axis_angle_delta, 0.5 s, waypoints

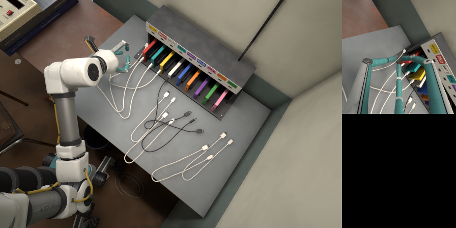R 592 -190 119, 74 -2 -68, 16 -97 20, 18, tips 0 -15 199, 14 8 199, -13 8 199. Base. Camera 180 -464 841, 32 3 -95, 33 -94 8

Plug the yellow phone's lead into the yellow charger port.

position: 0.8 0.0 -5.2; rotation: -0.38 0.22 -0.90 24.2; gripper: 1.8; thumb: 0.0 0.0 0.0; index: 0.0 0.0 0.0; middle: 0.0 0.0 0.0
base: 0.0 0.0 0.0
